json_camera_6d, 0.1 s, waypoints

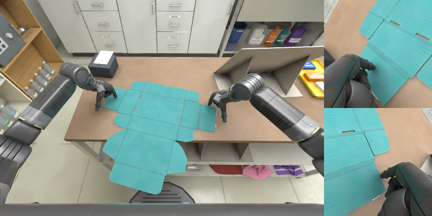R 252 15 704, 9 74 67, -33 -61 72, 72, tips 15 -12 123, 15 106 124, 6 44 74, -10 40 66, -21 39 60. L -265 -28 732, -13 72 68, -51 54 -67, 72, tips 15 12 123, 15 -106 123, 6 -44 74, -10 -40 67, -21 -39 60. Base. Head 0 55. Camera 1453, 0 -57 -82
{"right": {"position": [0.252, 0.015, 0.704], "rotation": [-0.938, 0.287, -0.193, -0.334, -0.611, 0.718], "gripper": 0.072, "thumb": [0.015, -0.012, 0.123], "index": [0.015, 0.106, 0.124], "middle": [0.006, 0.044, 0.074], "ring": [-0.010, 0.040, 0.066], "little": [-0.021, 0.039, 0.060]}, "left": {"position": [-0.265, -0.028, 0.732], "rotation": [0.851, 0.434, -0.297, -0.510, 0.543, -0.668], "gripper": 0.072, "thumb": [0.015, 0.012, 0.123], "index": [0.015, -0.106, 0.123], "middle": [0.006, -0.044, 0.074], "ring": [-0.010, -0.040, 0.067], "little": [-0.021, -0.039, 0.060]}, "base": [0.000, 0.000, 0.000], "head": [0.000, 0.960]}

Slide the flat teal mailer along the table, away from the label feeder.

{"right": {"position": [0.252, 0.016, 0.704], "rotation": [-0.914, 0.337, -0.228, -0.394, -0.590, 0.705], "gripper": 0.071, "thumb": [0.015, -0.012, 0.123], "index": [0.016, 0.106, 0.124], "middle": [0.006, 0.044, 0.074], "ring": [-0.010, 0.041, 0.066], "little": [-0.021, 0.039, 0.060]}, "left": {"position": [-0.268, 0.003, 0.710], "rotation": [0.867, 0.410, -0.282, -0.483, 0.557, -0.676], "gripper": 0.071, "thumb": [0.015, 0.012, 0.123], "index": [0.016, -0.106, 0.124], "middle": [0.006, -0.044, 0.074], "ring": [-0.010, -0.040, 0.066], "little": [-0.021, -0.039, 0.060]}, "base": [0.000, -0.001, 0.000], "head": [-0.013, 0.954]}
